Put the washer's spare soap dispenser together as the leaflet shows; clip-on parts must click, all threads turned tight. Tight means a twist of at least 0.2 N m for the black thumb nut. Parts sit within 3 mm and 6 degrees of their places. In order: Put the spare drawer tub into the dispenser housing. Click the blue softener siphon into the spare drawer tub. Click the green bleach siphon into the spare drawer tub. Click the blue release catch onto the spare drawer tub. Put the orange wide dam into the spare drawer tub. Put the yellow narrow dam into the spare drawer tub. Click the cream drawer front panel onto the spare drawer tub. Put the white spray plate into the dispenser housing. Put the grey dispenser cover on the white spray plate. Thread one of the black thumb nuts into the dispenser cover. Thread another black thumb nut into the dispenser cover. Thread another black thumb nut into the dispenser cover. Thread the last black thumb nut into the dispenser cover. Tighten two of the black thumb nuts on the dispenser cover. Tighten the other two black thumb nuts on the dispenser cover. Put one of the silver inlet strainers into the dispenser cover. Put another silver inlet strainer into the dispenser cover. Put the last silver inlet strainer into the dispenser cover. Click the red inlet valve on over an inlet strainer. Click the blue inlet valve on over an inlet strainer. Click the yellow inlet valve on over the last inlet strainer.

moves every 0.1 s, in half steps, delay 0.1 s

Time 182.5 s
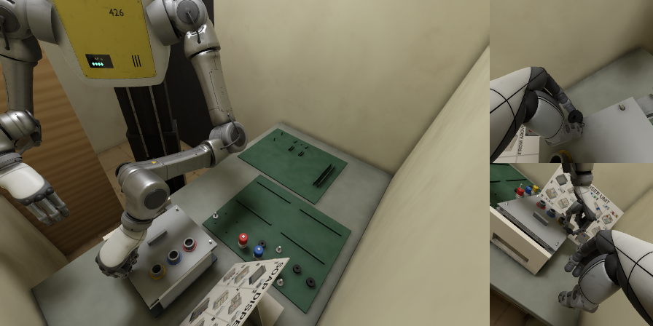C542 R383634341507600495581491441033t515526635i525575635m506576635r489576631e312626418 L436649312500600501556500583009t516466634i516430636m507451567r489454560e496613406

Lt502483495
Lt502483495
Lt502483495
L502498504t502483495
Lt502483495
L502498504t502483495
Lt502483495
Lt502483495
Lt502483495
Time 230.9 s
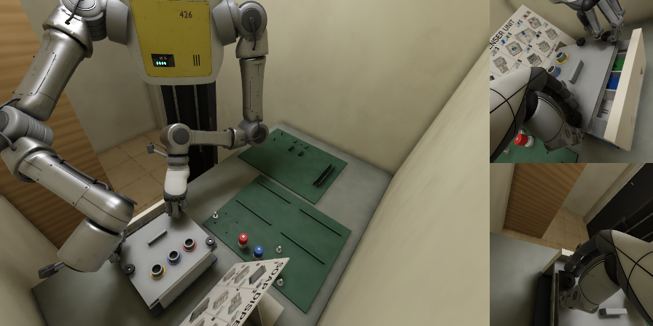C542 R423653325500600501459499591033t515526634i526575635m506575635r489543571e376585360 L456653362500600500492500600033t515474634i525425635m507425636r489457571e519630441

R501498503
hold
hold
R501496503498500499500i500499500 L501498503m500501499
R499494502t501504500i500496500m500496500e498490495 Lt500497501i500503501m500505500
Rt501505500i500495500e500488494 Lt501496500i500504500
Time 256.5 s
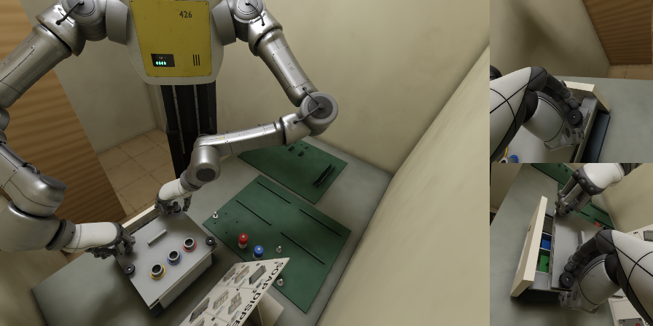C542 R422654324501600499582500557033t514526634i525575636m507575635r489544571e349578367 L456654362502600501596498527033t515474634i525425635m507425635r489457571e559590404

R503496503503392503500 L500498504496392500500
R503498503501394503500 L499500504496392500500
R503498503501394503500 L496500505496392499500e400602579
R500498504500396504500 L496498505496396499500
R501498503500412504500e562476473 L497498503497412497500
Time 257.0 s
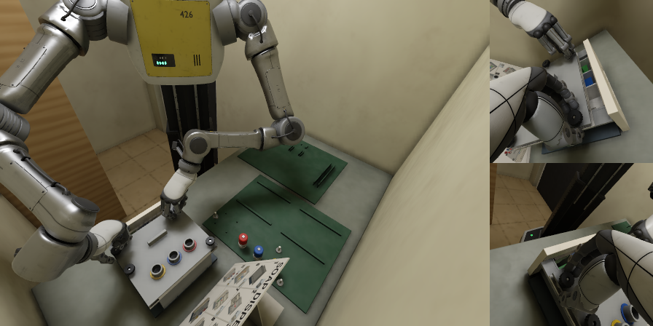C542 R423653324501600499499501600033t514526634i525575636m507575635r489544571e370575356 L456654362499600501531499595032t515474634i526425635m507425635r489457571e539620428

R501498503501434503500e546472477 L499500504499432497500
R501498503501464503500 L499498504499462497500
hold
R501498503499498502500
hold
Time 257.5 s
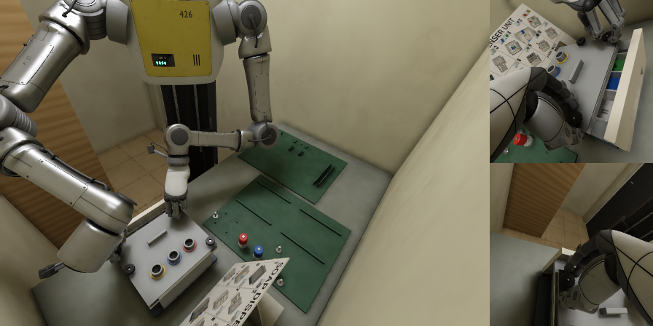C542 R423653324500600500460500592033t514526634i525575636m507575635r489544571e375571354 L456654362500600500491500600032t515474634i526425635m507425635r489457571e528625432

hold
R500498504
R499498504 L499498502
R499500504
R499500504 L499498502
hold
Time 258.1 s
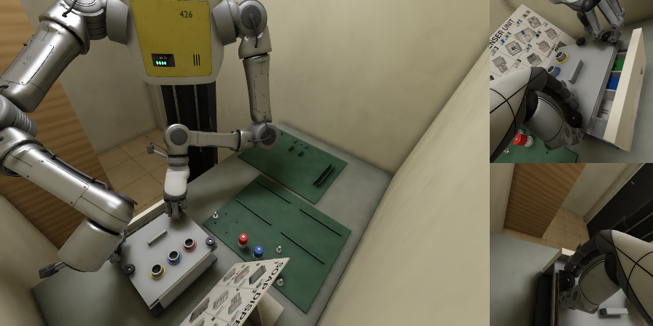C542 R423654325500600500460500592033t514526634i525575636m507575635r489544571e375571354 L456654362500600500491500600032t515474634i526425635m507425635r489457571e527625432

hold
hold
Re505514504
Re505538515
R501498503e508556524
Re512560529
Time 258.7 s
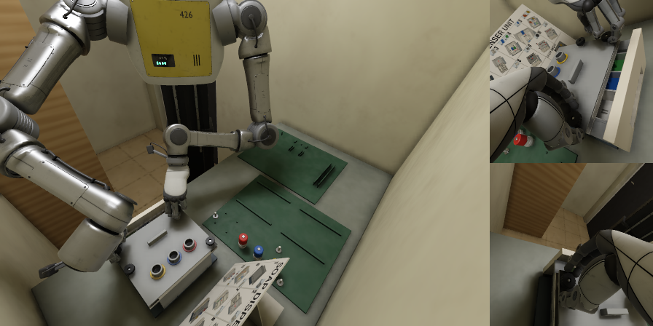C542 R423653325500600500460500592033t514526634i525575636m507575635r489544571e375578357 L456654362500600500491500600032t515474634i526425635m507425635r489457571e527625432

Re515554527
Re514536518
L501500503
R501498503
hold
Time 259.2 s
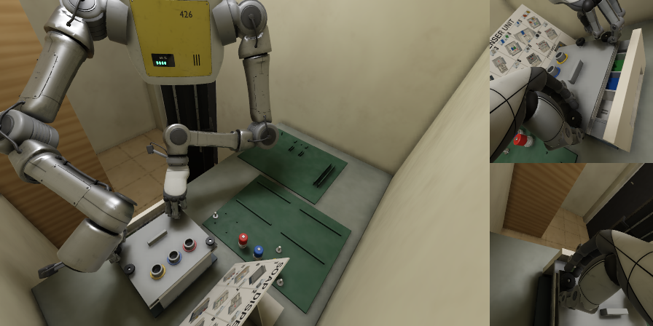C542 R423654325500600500460500592033t514526634i525575636m507575635r489544571e376586361 L456654362500600500491500600032t515474634i526425635m507425635r489457571e527625432

hold
Rm500499500 Li500499500
Rt501504500i500496500m500496500 L503498503t501497500i500502500m500503500
Rt501505500i500495500m500495500e503490493 Lt501496500i500503500m500504500
Ri500495500m500495500 Lt501496500m500504500
Rt501504500i500495500m500495500e502484490 Lt501496500i500503500m500504500
R501496503t501504500i500499500m500500499 Lt501496500i500503500m500504500
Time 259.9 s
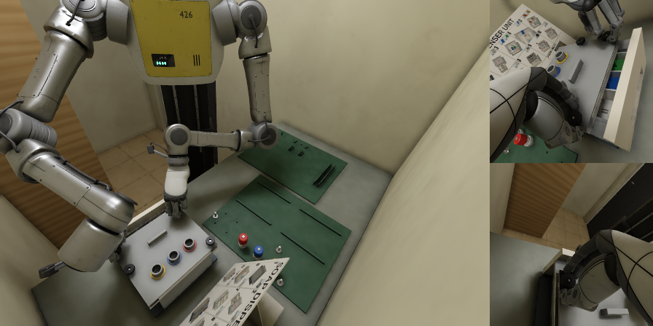C542 R423654325500600500460500591024t515531634i525571636m507570636r489544571e375584360 L456654362500600500491500600025t515470634i526428635m507429635r489457571e527625432

R501496503500504500500m500501499 L501498503500504500500i500503500m500504500
R499498502500526500500t501504500e493480491 L501498503500526500500t500499500i500503500m500499500
R499498502500552500500t500503499i500495499m500497499e479458483 L501500503500552500500t500501500i500504500
R499498502500578500500t501508497i499492498m500494498r500500498e462456487 L504500501499578502500t500495499i499501500m500504499r500500499
R499496502498598499500t501514495i499490497m500491497r500500497 L504498501499596502500t501488497i499503499m499508498r500500497
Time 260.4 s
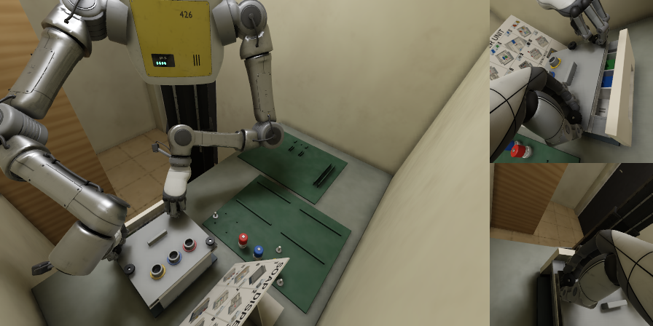C542 R423654325499600500484500599020t516534634i526570636m507570635r489544571e370577357 L456654362501600500518500598022t515468634i526431635m507430635r489457571e539620427

R499496502499606497500t501516495r500500497 L504498501502606501500t502482495i499506498m499510497e609404425
R497496501500606496500t501515495i498491497r500500497 L502498501502606501500t501484495i499507498r500500497
R497496501500606496500t501515495r500500497 L502498501501606503500t501483495i499507498r500500497
R499496502499606497500t501515496r500500497 L502498501503606503500t501483495r500500497
R499496502499604497500t501515496r500501497 L502498501504602501500t501483495r500499497
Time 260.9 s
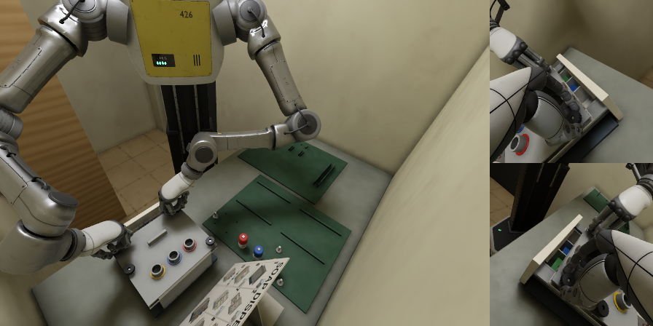C542 R422654325499600500572501570018t516535633i526569635m507568634r489544566e349580368 L456654362501600499591499542018t516466634i525432635m506433635r489457566e560590404

R499496502499600497500t501515496r500501497 L503498499504598501500t501483495r500499497
R497498501499598497500t501515495r500501497 L503498497502596501500t501483494r500499497e441372393
R499498502497596497500t501515495 L501498496503594499500t501483494r500499497
R501498503497598497500t501515495r500501498e464550576 L501498498503598499500t501484495
R501498503496602499500t501515496 L500498500503604499500t500485495r500499499
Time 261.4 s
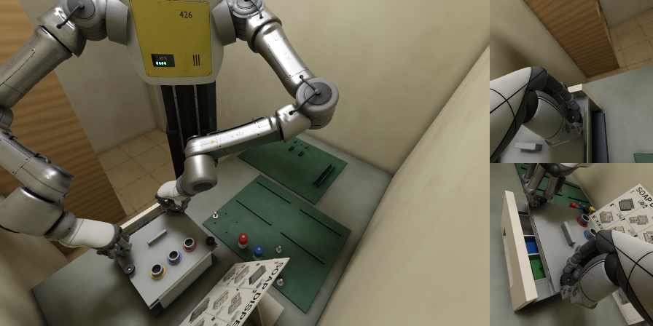C542 R422654325499600501599501486018t516535634i526569635m507568634r489545561e333587385 L456654362501600499590499456017t516465634i525431635m506432635r489455561e546565380

R503496503496604499500t501515496r499501499e517604593 L498498499503608499500t500485496r500498499
R503496503496606500500t501515495 L497498501503608499500t500485496
R501496503496596500500t501516495r500501500 L497498501501596498500t500485495
R502496501497580501500t501516495i499492498 L497498501501578498500t500485495e417496482
R502496501497554501500t501516495 L497498501501552498500t500485495
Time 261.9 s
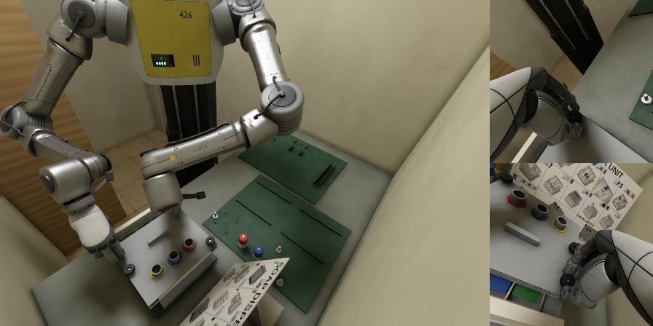C542 R422654325501600501551500414018t516534634i526568635m507568634r489547560e344612406 L456654361499600499520500402017t516465634i525431635m506432635r489453560e524565373

Rt501516495 L499498502501524498500t500485495i499508498
Rt501516495 Lt499485495
Rt501516495 Lt499485495
R500496500499500502500t501516495 Lt499486496i499507498
Rt500508498i499496499m500497499 Lt500493498i499504499m500504498
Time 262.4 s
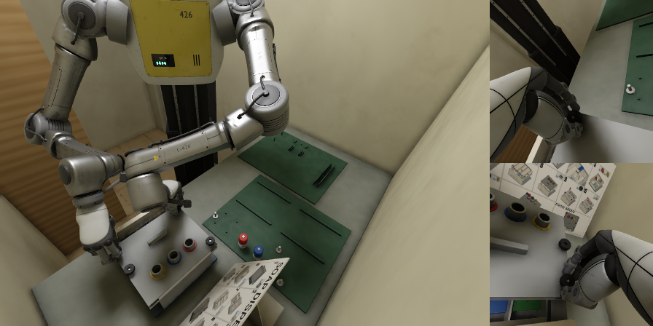C542 R422654325501600500535500407018t516534634i526568635m507568634r489547560e347615408 L456654361500600500504500400018t516465634i526431635m506432635r489453560e521565373

Rt500499500i500501500m500501500 Lt500501500i499500500m500500501
R500498500499484502500 L499498502498484499500i500499500m500499500
R500498500499458502500i500501500m500501500 L499498502498460499500
R502498501501430503500t500500499i500501500m500501500 L502500501500432500500t500500499i500499500m500499500e559508515
R501500503502408501500t500499500i500502500m500502500 L503500503499410502500t500501500i500499500m500498500
R500498500502396501500t499495500i500505500m500505500r500499501 L506498502499396502500t499505500i500495500m500493500r500501501e597500527
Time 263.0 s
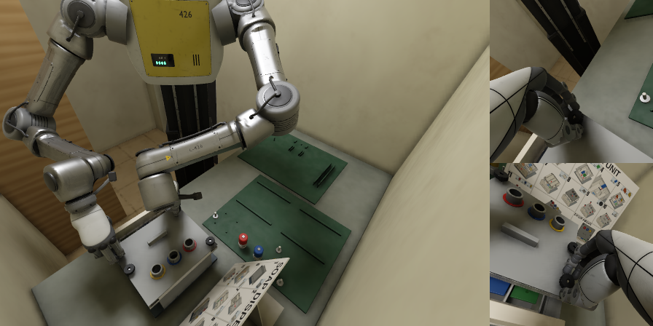C542 R422654325499600500573501432023t515531634i526570636m507570635r489547560e336602398 L455654361501600499547499412022t516468634i526429636m506430636r489453560e532566376

R500496500501394498500t499495500m500505500r500498505e470384400 L507500505499392502500t499507500i500494500m500492500r500502505
R498496499503398499500r500497507 L506500502499396502500i500494500r500503507
R497496501503404499500m500502501r500498507 L505500504499404502500t500502500i500497500m501497500r500502507e577506539
R499496502503406499500r500499505e551464430 L502500505499408504500i500501500r500501505e573550561
R504496501503404499500r500500504 L501500509497406503500i500502500m501500500r500500504
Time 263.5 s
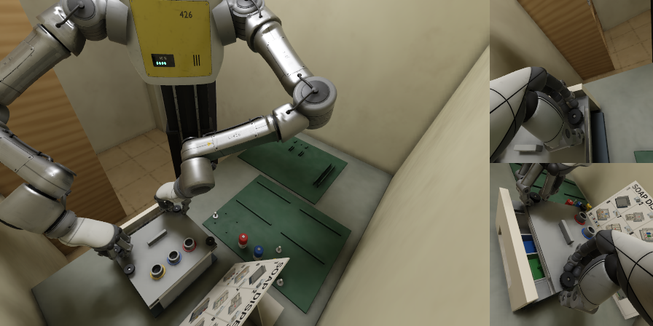C542 R421654324499600499599501516033t515526634i526575636m507575635r489543569e337580377 L456654361502600501599498484035t515474634i526423635m507423635r489456569e554568385

R506496502503400499500 L500500511497404503500m500501500e547634609
R506496502502396501500 L500500506497400503500m500502500e516654622
R503496503503394503500 L501500503496394500500
R503496503503392503500 L501500503496390500500
R503496503501392503500 L499500504496392499500
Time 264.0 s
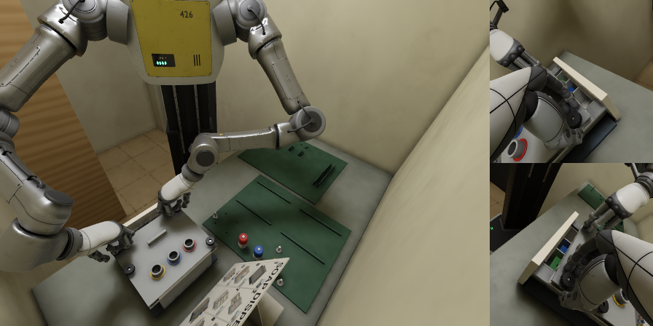C542 R422654324501600499546500589033t515526634i526575636m507576635r489544571e358577362 L456654362500600501572499569034t515474634i526424635m507424635r489456571e555604415

R503496503501392503500 L499498504496392499500e401602577
R501498503501396503500 L499498504497396497500
R503498503501410503500e564472469 L499500504497412497500
R503496503501432503500e547466473 L499500504497434497500
R501496503500462504500 L499498502497464497500
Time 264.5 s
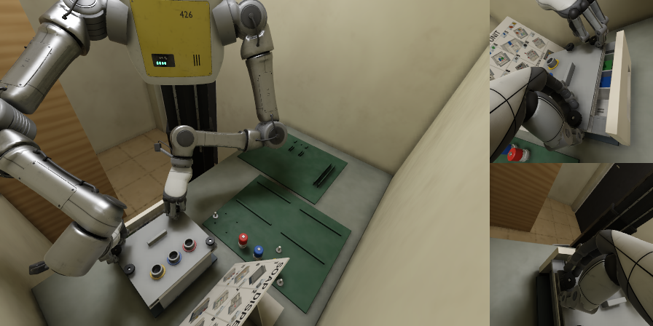C542 R423654324501600500465501594033t515526634i526575636m507576635r489544571e374572354 L456654362499600500497499600033t515474634i526424635m507424635r489456571e531624430

L499498502499486497500
hold
hold
hold
Re502526512 L501498503
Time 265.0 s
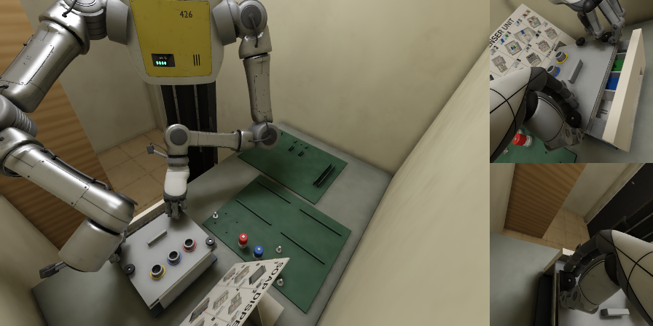C542 R423654325500600500460500591033t515526634i526575636m507576635r489544571e375571354 L456654362500600500491500600033t515474634i526424635m507424635r489456571e528625431

Re504550523
R500500504500500500500e508562529
Re512560529
Re514548525
R501498503
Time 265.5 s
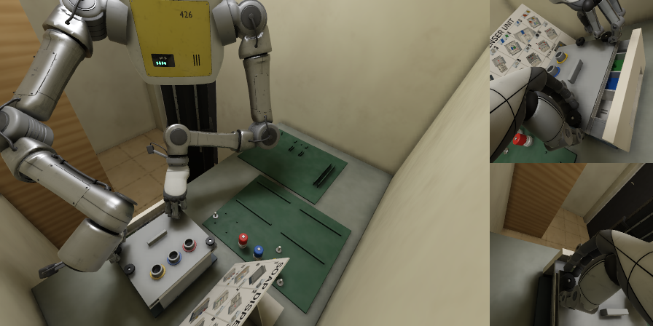C542 R423654325500600500460500591033t515526634i526575636m507576635r489544571e376585360 L456654362500600500491500600033t515474634i526424635m507424635r489456571e528625431

hold
hold
Rt500501500i500497500m500497500 L504498501499500497500t500499500i500502500m500501500
R502498505t501504500i500494500m500495500 Lt501496500i500505500m500504500
Rm500495500e502492494 Li500505500
Rt501504501i499494500m500494500 Lt501496500i500505500m500504500
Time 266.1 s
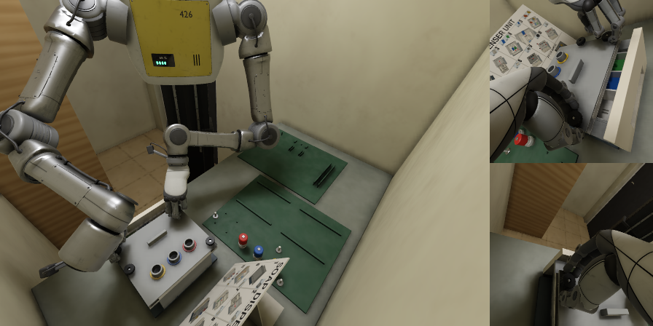C542 R423654325500600500459500591026t515529634i526571636m507572636r489544571e376585360 L456654362501600500491500600028t515472634i526428635m507427635r489456571e528624431

Rt500503501i499499500m500494500 L501498503t500497500i500505500m500504500
R502498501500504500500t501504500m500494499 L501498503500504500500t500497500i500505500m500504500
R502498501498526499500t501506499m500500499e493482491 L503500503500526500500t500497500i500501499m500505500
R502498501498552499500t500504499i500496499m500497499e479462483 L504500501500552500500t500499500i499500499m499500500
R500498500501578498500t501510498i499492498m499493498r500500498e459448484 L502500501502580501500t500496499i499505499m499502499r500500499
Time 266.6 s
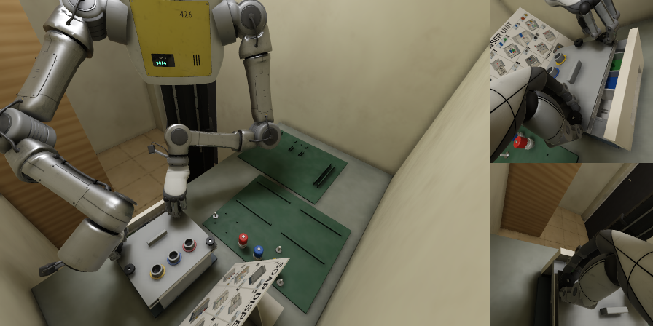C542 R423654325500600499471501596020t516533634i526570636m507569636r489544571e373581359 L456654362501600499504500600020t516468634i526431635m507432635r489456571e535622428

R499498502501598498500t501515495i499489497m499489496r500500497e442468499 L501498503502598501500t501489497i499509498m500504498r500500497
R497496501501606498500t501517495i498489497r500500497 L503498503502606501500t501483495i499511497m500507497
R497496501499608497500t501517495r500500497e420524544 L503500503502606501500t501484495r500500497e590386413
R497498501499608497500t501517495r500500497 L503500503504606501500t501484495m500507497r500500497
R497498503500606496500t501517495r500500497 L503500503504606501500t501484496r500500497
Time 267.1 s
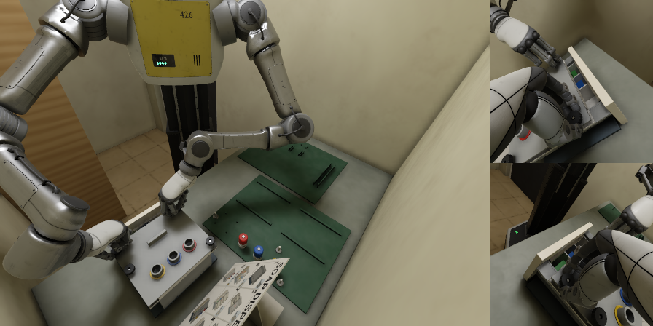C542 R423654325498600499557501582017t516534634i526568636m506566635r489544567e354580365 L456654362502600499581499559018t516467634i526433635m507433635r489456567e558596408

R497496503500600496500t501517495r500501497 L504500501504602501500t501484496r500499497
R497496503499596497500t501517495r500501497 L504500501504596501500t501484495i498509498r500499497e470346381
R497498503499594497500t501517495r500501497 L504500500504590501500t501484495m499506498r500499497e443376400
R499498504496594499500t501517495r500501497 L505500498503590499500t501484495r500499497
R500498504496596499500t501517495 L503500499503594499500t501485495
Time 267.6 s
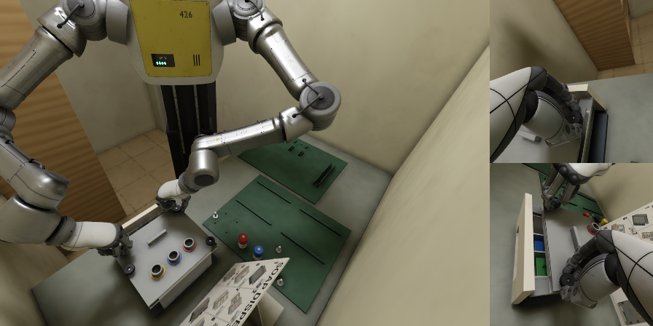C542 R422654325499600501600501507017t516534634i526568636m506566635r489545562e336585381 L456654362501600499597499475018t516466634i526432636m507433635r489455562e551564382

R500498504499600497500t501517495r500501499 L502500501503602499500t500485495m500507497r500499498
R502496505499604497500t501517495e512596591 L502500501503606499500t500485495
R502496505496606499500t501517495 L500500500501608498500t500485495
R502496505496600500500t501517495r500501500 L499500502501600498500t500485496
R503496503497584501500t501517495 L499500502501584498500t500485496e411496480
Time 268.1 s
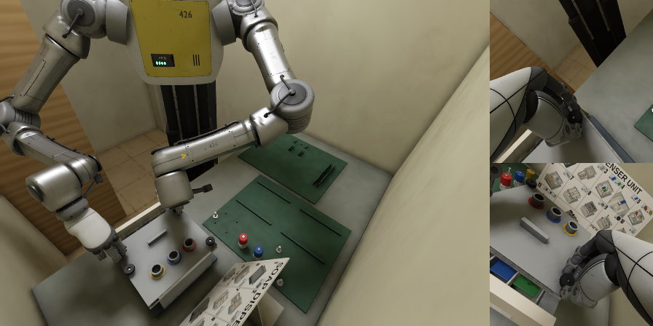C542 R422654325500600501566501425017t516534635i526568636m506566636r489546560e340608403 L456654362499600500537500407018t516466634i526432636m507433635r489454560e528565374

R503496503497558501500t500517495 L500500500499558497500t500485495
R503496503497530501500t500517494 L500498500499530497500t500485495i498511497
Rt500517494 Lt500485495
Rt500517494 Lt500485495
Rt500512497i499493498m500495498 Lt499485495i498511496
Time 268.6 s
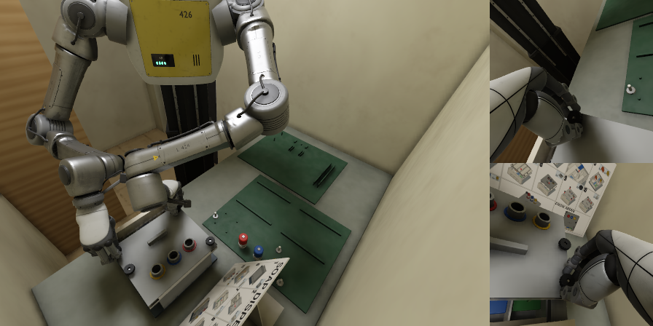C542 R422654325500600500535500406017t516533634i526568636m506566635r489547560e348615408 L456654362500600500503500400018t516466634i526432636m507433635r489454560e520564373

Rt499512497 Lt499486495
Rt499512497 Lt499486495
R504494501t499513497 Lt499485496
Rt499513497 Lt499485496m500506498
Rt500514496m500494498 Lt499485496
Rt500516495i498492497m500493497 Lt499485496
Rt500517494i498491497 Lt499485495
Rt500515495i499493497m500494497 Lt499488496i498509497m500505498
Rt500506499i500497499m500498499 Lt500496499i499503499m500502499
R504494501500498500500t500500501i500501500m500501500 L502498501498498499500t500501500i500499500m500499500
R504494501500476500500t500499500 L502498501498476499500
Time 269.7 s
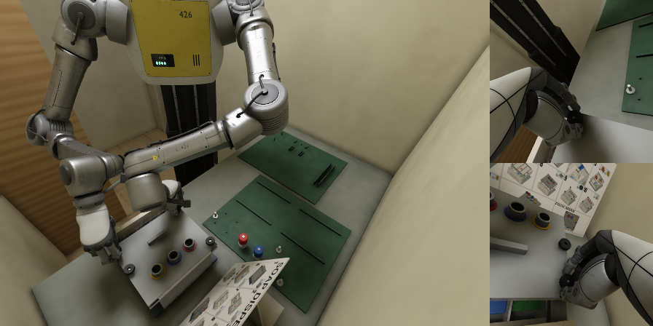C542 R422654325500600500536500407020t515531635i526568635m507567636r489547560e348615407 L456654361500600500504500400020t516467634i526431636m507431635r489454560e520564373

R501496503500450500500i500501500m500501500 L501500503500450500500t500501500
R499498502500424500500t500500499i500502500m500501500 L504500501499424502500t500501500i500500499m500499500e569508516
R499500502500404500500t500499500i500503501m500503500 L506500502499406502500t500503500i500498500m500498500
R500498500500396500500t499495499i500506500m500507499r500499503 L506498502499396502500t499506500i499493500m500494500r500501503e595496527
R498498499503396499500t499494500i500505500r500499505e479388401 L503500503499394502500t499505500m500493500r500502506
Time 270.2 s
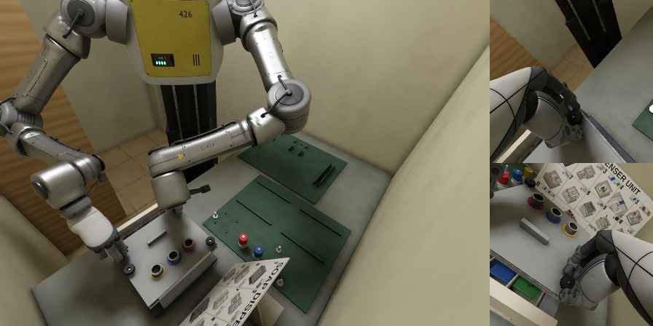C542 R423654325498600499588501453027t515528635i526572636m506571635r489547561e334594392 L457654362502600500567499426028t515471634i528426636m507428635r489454561e539564377

R496496499503400499500t500497500m500504500r500499506 L502500501497398501500i498496499m500494500r500503507
R496496499503404499500r500499505 L501500503499402502500i498500499r500501506e576516543
R498496499503406499500t500501500r500498505 L500500506499406504500i499501500m500499501r500500505e576568569
R504494501504406500500r500498504 L500500511499408504500i500503500
R506494502504404501500 L502500512497406503500m500501501r500500502
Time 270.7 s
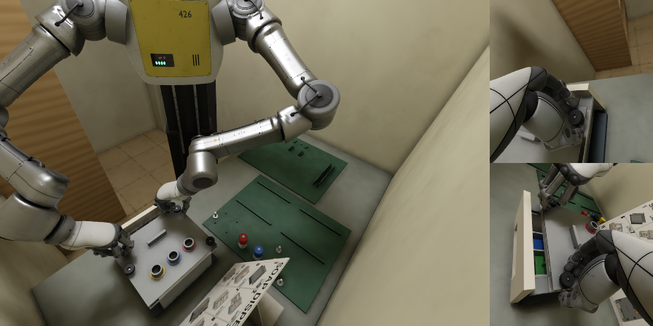C542 R422654324500600499592501538033t514526635i526575636m506575635r489544570e341579372 L456654362502600501600498506035t515474634i526423636m507423635r489456570e558574391

R504496501502400501500 L502500507495400502500
R503498503502396501500 L500500504496394500500m500501500
R501498503503394503500 L499500504496394500500m500501500
R501498503503394503500 L499500504496392499500
R501498503500394504500 L499500504496392499500
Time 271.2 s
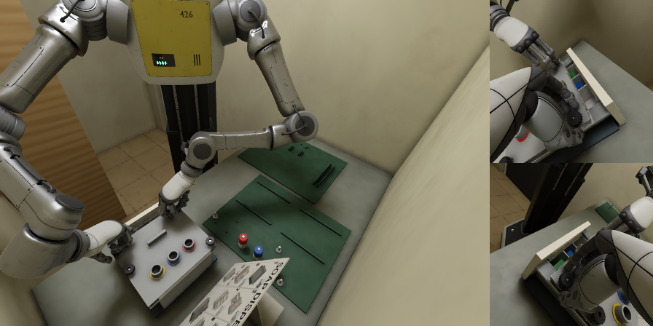C542 R423654324501600500524500597033t514526635i526575636m506575635r489543571e364577359 L456654362500600501554499584033t515474634i526425635m507425635r489456571e551610419

R503498503500400504500e577478468 L499500504496398499500
R503496503500414504500e559468471 L499500504497416497500
R501496503501438503500 L499500504500438496500
R499498504501470503500 L499500504500468496500
hold
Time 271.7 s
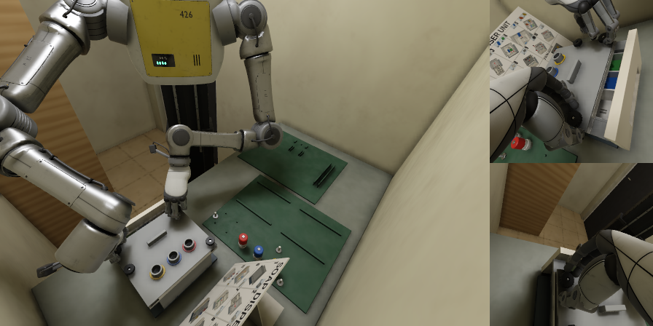C542 R423653325501600500460500592033t514526635i526575636m506575635r489543571e375572354 L456654362499600501492499600033t515474634i526425635m507425635r489456571e529624430

R501498503499498502500
hold
R501498503
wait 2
R499500504
R499502504
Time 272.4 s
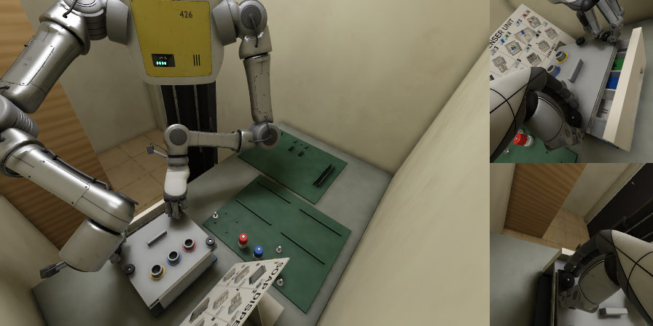C542 R423653324500600500459500591033t514526635i526575636m506575635r489543571e375572354 L456654362501600500491500600033t515474634i526425635m507425635r489456571e529624430

hold
R499498502
hold
Rt500502500i500498500m500499500 Li500501500m500501500
Rt501506500i500495500m500495500 L501498503t501497500i500504500m500505500
R501496503t501506500i500494500 L502498501499500502500t501496500i500505500m500505500
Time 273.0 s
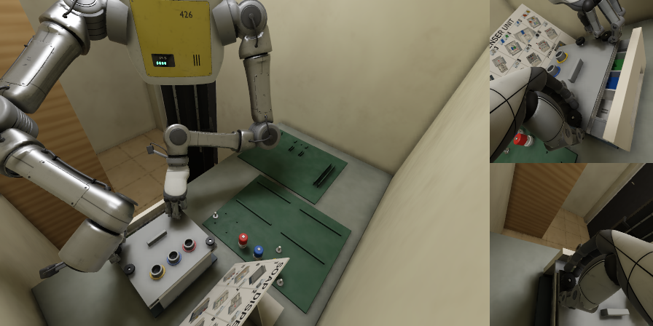C542 R423654325500600500459500591031t515527635i526574636m506575635r489543571e375572354 L456654362501600500491500600032t515474634i526425635m507426635r489456571e529624430

Rt501506500i500494500m500495500 Li500505500m500505500
Rt501505500m500495500 Lt501497500i500505500m500505500
Rt501505500i500499500m500499500 Lt500497500i500505500m500505500
R501498503500502500500t500502499i499496499m500498499 L501498503500502500500t501497501i500505500m500500499
R501498503500522500500t501508497i499493498m500495498r500500499 L501498503500522500500t501496500i500500499m500500499e531486486
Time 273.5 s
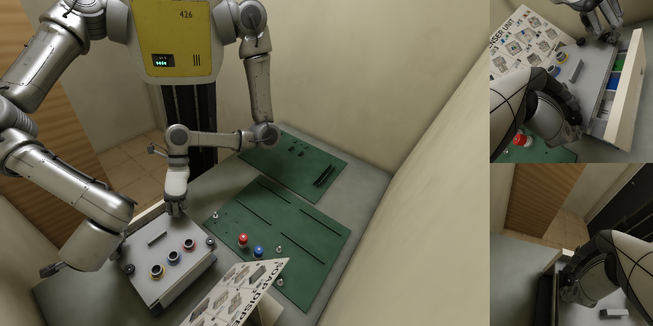C542 R423654325500600500459500591020t516534635i526570636m506570636r489543571e375572354 L456654362500600500492500600021t515469634i526432636m507432636r489456571e529624430

R499498502498548499500t501514495i498489497m500491497r500500497 L501500503500546500500t500496499i499503499m500505499
R499498502498574499500t501517494i498489496m500491496e467502508 L501500503500574500500t501490497i498507498m500509498r500500497e590452462
R499498502501594498500t501517495i498490497r500500497 L504498501500594500500t501484494i498510497m499510496
R500498500501604498500t501516495r500500497 L504500501502604501500t501484495r500500497
R499496502499606497500t501516495r500500497 L504500501501606503500t501485495r500500497e593388416
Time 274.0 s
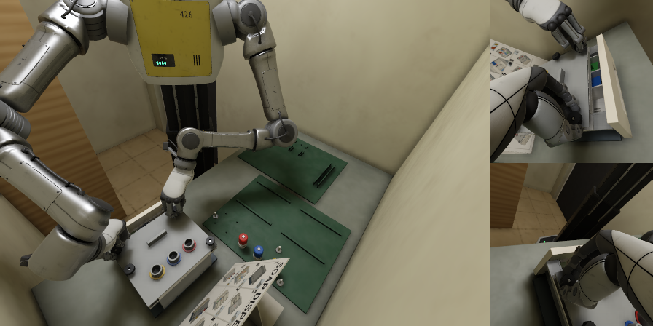C542 R422654325499600500518500598017t516535634i526568636m507569635r489543567e363574358 L456654362501600499549500587018t516467634i525434635m506433635r489456568e550610419

R499498502499606497500t501516495r500501497 L503498503501608503500t501484495m500508497r500500497
R499498502499606497500t501516495r500501497e413506545 L504500501502608501500t501484495i499507498r500499497
R499496502499600497500t501516495r500501497 L504500501504600501500t501484495r500499497
R499498502499594497500t501516495r500501497 L504500500504592501500t501484495r500499497
R497498501499590497500t501516495 L505500498502588501500t501484495m500507497r500499497e445360394
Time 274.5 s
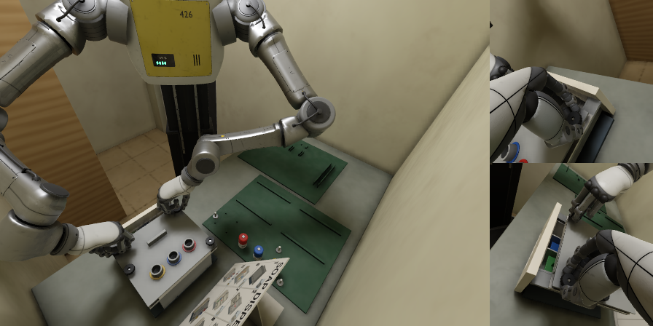C542 R422654325498600500590501543017t516535634i526568636m507568635r489545562e341575370 L456654362501600499599499511018t516468634i525434635m506434635r489455563e558573390

R499498502497586497500t501516495r500501499 L506500496501586498500t501484495
R501498503496586499500t501516495i498489497r500501499e456530558 L505500498501586498500t500484496r500499498
R502498501498592499500t501516495e472570577 L503500499503592499500t500485496m500508497r500499499
R504498501498600499500t501516495 L501500498503602499500t500486496
R503498503496604499500t501516495e518620595 L501500498501606498500t500486496i499510498m500509497
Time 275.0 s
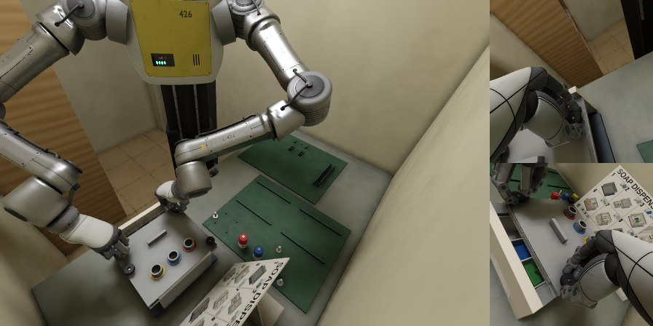C542 R422654325499600502593502463017t516535634i526568636m507568635r489546560e331588388 L456654362499600499576500435018t516466634i526433635m506433635r489454560e540563377

R501498503494604500500t501516495m499493498 L498500499501606498500t500486496
R502498501496592500500t501517495 L498500499501592496500t500486495i498509497
R502498501497574501500t501517495 L500500500500572496500t500486496
R500498500497544503500t501517495 L500500500499542497500t500485496
Rt501518494i499491497 Lt500485496
